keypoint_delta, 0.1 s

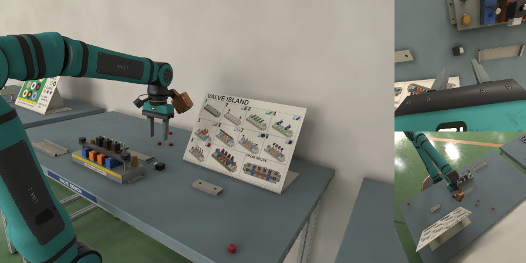R -133 336 973, -1 100 0, -86 -1 51, 52. Camera 469, 1 31 95, 100 -4 0

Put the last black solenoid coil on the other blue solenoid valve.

R501558495502499496504500500
